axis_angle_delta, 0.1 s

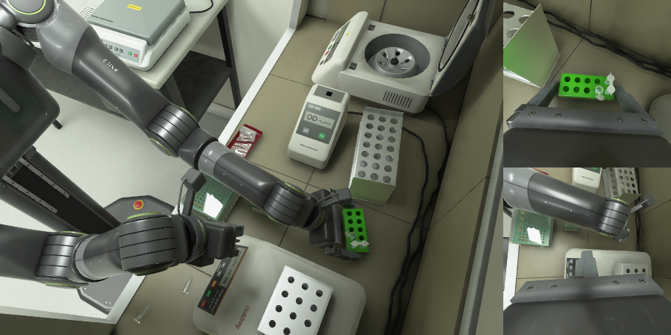R 609 58 187, 23 51 -83, 94 9 31, 0. L 798 208 22, 63 29 -72, 42 -91 0, 110. Camera 772 -93 782, -28 41 -87, 89 44 -9

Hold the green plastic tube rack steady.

right position: 0.0 0.0 0.0; gripper: 0.0
left position: 0.2 0.1 -0.4; rotation: -0.57 0.73 -0.39 0.1
